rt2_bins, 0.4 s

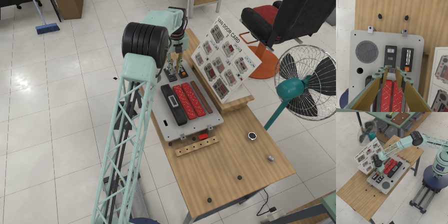R 825 -555 128, -2 0 -100, -5 -100 0, 29. Base. Camera -38 -177 1036, 53 -21 -82, -36 -93 0

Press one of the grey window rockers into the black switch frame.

0 154 136 109 128 128 137 230 128 128 128
